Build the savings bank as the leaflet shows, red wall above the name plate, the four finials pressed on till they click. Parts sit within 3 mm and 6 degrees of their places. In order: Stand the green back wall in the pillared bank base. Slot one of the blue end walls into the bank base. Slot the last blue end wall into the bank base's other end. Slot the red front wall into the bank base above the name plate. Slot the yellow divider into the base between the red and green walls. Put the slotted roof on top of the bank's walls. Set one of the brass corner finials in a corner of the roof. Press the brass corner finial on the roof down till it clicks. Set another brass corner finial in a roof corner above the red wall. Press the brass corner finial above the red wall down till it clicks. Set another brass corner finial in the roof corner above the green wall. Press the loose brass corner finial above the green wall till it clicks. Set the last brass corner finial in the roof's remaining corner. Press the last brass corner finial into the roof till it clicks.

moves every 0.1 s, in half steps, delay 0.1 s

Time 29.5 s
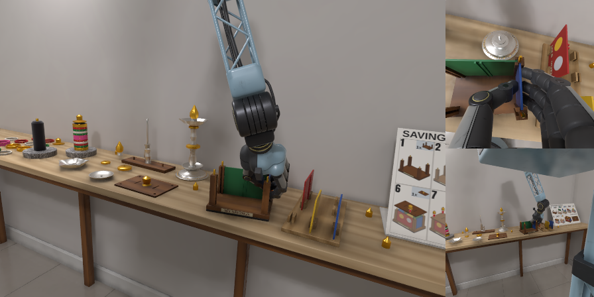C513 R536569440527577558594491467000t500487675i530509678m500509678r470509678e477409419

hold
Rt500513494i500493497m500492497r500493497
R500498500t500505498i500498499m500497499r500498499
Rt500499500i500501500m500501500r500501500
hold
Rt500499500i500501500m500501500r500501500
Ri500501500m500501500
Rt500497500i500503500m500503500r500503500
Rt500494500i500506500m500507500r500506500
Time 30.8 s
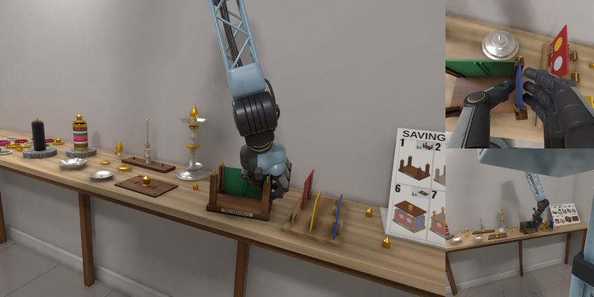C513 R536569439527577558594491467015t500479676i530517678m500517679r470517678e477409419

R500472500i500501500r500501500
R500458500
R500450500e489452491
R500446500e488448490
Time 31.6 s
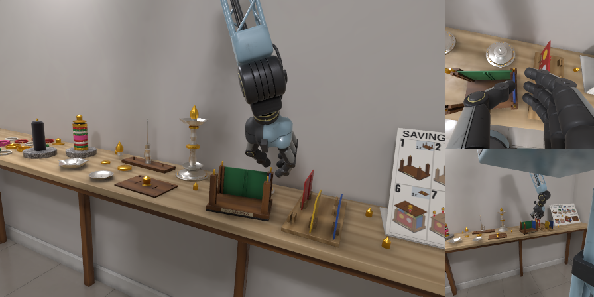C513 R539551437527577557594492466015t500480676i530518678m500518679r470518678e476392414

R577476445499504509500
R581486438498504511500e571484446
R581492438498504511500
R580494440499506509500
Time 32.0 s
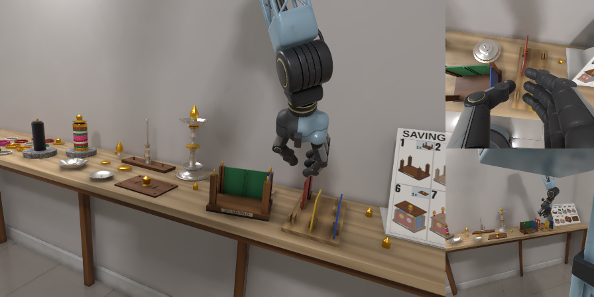C513 R555546425523580556593498463015t500480676i530518678m500518679r470518678e490387403

R580498440499506509500
R569508445499504509500e556516458
R557516456499504509500
R537524472
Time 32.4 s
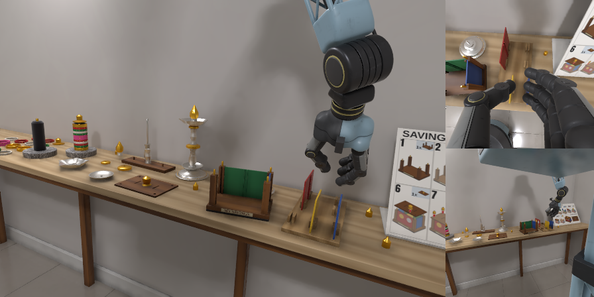C513 R572547412520582554592504460015t500480676i530518678m500518679r470518678e504388392

R520528484499502502500
R506524494
R500518500
R500508500
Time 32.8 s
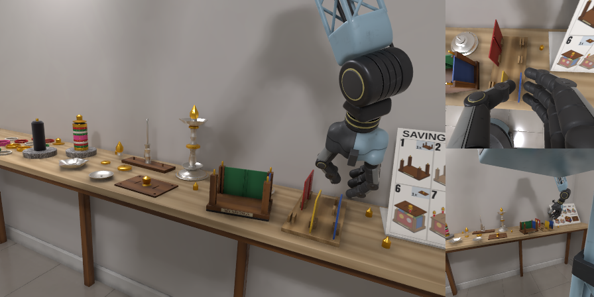C513 R576552409519582554591506459015t500480676i530518678m500518679r470518678e510393389

hold
hold
hold
R502514501499502497500
R502530501498504496500
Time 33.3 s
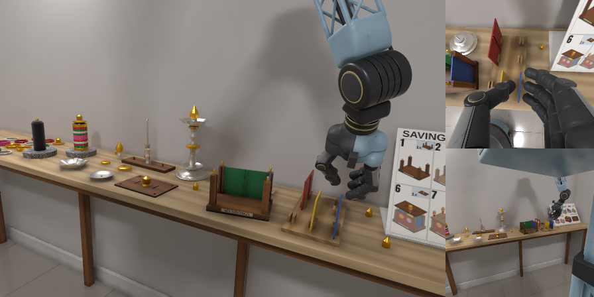C513 R576553409520582554591505458015t500480676i530518678m500518679r470518678e510394389

R499542502
R499546502499502497500e502542516
R501548498e506550513
R500548500
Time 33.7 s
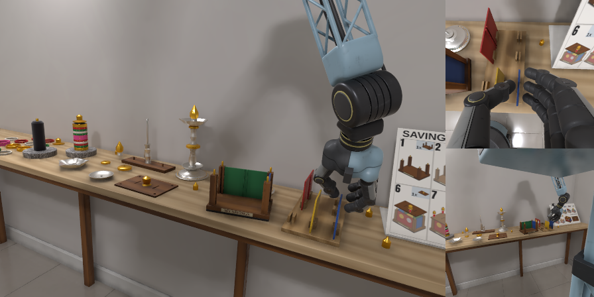C513 R576563410522582552590503457015t500480676i530518678m500518679r470518678e511401392

R500538500
R498524499
R498512499
hold
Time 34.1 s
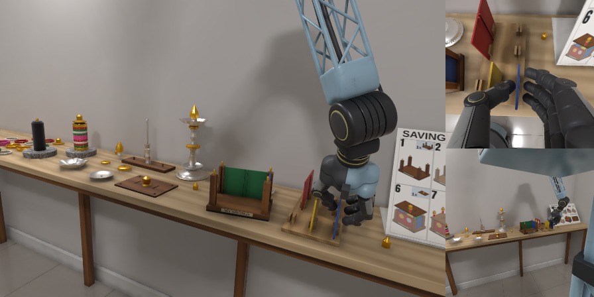C513 R576570409522582552590503457015t500480676i530518678m500518679r470518678e512409393

hold
hold
Rt500503500i500496500m500495500r500496500
Rt500505500i500495500m500494500r500494500
Ri500495500m500494500
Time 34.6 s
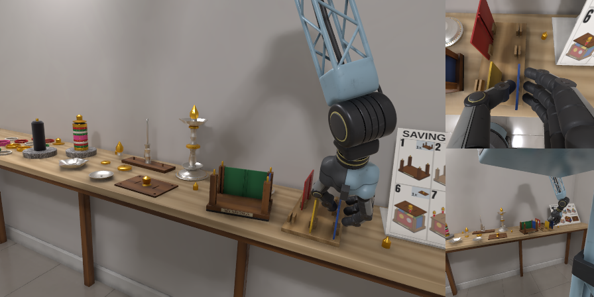C513 R576570409522582552590503456012t500481676i530516678m500516679r470517678e512410393

Rt500505500i500495500m500494499r500494500
Rt500505500i500495500m500494500r500494500
Rt500505500i500495500m500495500r500494500
Rt500502499i500498499m500498499r500498499
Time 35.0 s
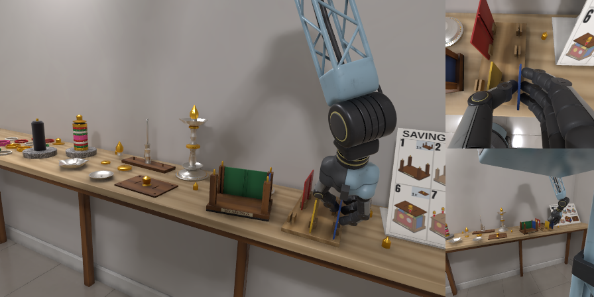C513 R576570409522582552590503456001t500485676i530511678m500510679r470510679e512410393

Rt500509495i500496497m500495497r500496497
Rt500516492i500493496m500492496r500492496
Rt500518491i500491496m500491496r500491496
R500490500m500490496r500491496
R500474500
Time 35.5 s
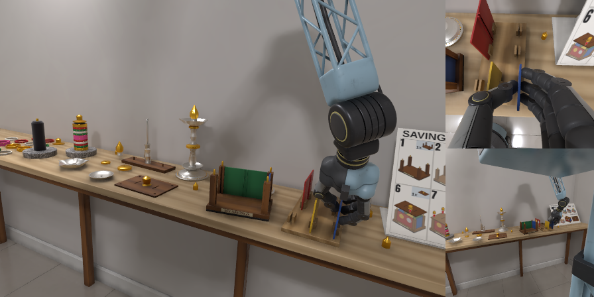C513 R576570409522582552590503456000t500487675i530510677m500509678r470509678e512410393

R499454502500498500500r500491496
R497436501e482444498
R490418505500498500500e473426497
R478404512499496502500e466412494
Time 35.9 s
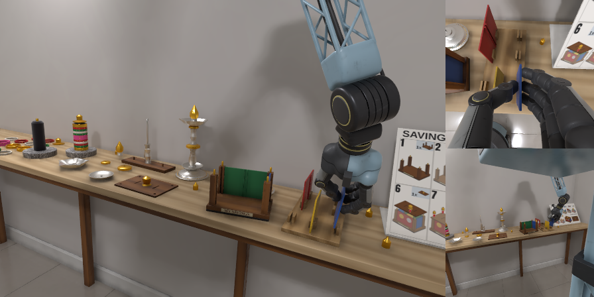C513 R576561410522582553590503457000t500487675i530510677m500509678r470509678e510401392

R462402518499494502500e453406498
R445412529500494500500
R429428539500494500500
R416444545500494500500
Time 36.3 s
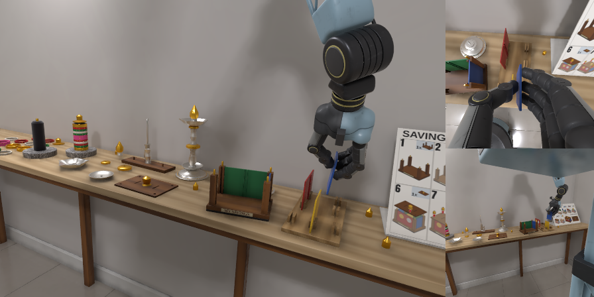C513 R568541414521582553592503460000t500487675i530510677m500509678r470509678e501382392

R410460546500492500500e436450518
R405474550501492503500e437464523
R404486552501492503500
R402494551500492500500
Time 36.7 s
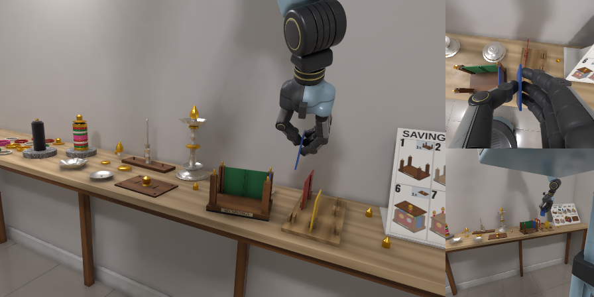C513 R549531424518582554594503465000t500487675i530510677m500509678r470509678e486370396

R402498551500492500500e435486529
R401500553500492500500e434490531
R401504553500492500500e435492529
R402506551500494500500e435496529
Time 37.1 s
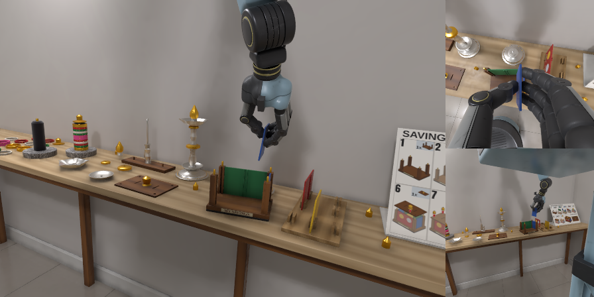C513 R527530435515582555595503470000t500487675i530510677m500509678r470509678e472367402

R407510547500494500500e436502528
R414514544500494500500e442506527
R431520536499494502500e454514527
R455526525e471524526
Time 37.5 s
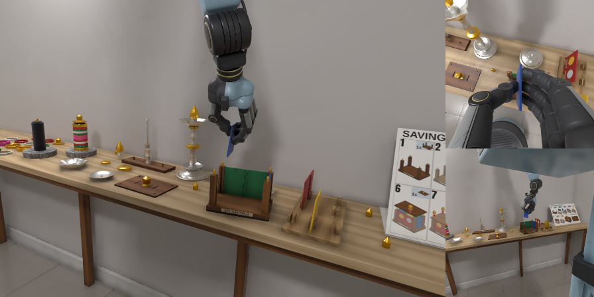C513 R507533445512582555597503475000t500487675i530510677m500509678r470509678e459367408

R477528514502498501500
R491524503
R498514499
hold
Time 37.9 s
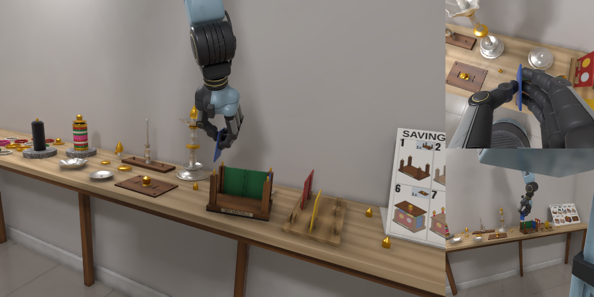C513 R500538449511582556597503476000t500487675i530510677m500509678r470509678e455372413

hold
R501500498
hold
Ri500492497m500489495
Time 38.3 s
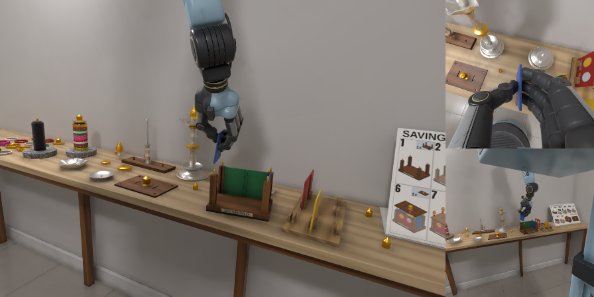C513 R500539449511582556597503477000t500487675i530510677m500509678r470509678e455373413

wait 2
R499500502499502494500
R499502502497504491500
R494502501496506488500
R496502499496506488500
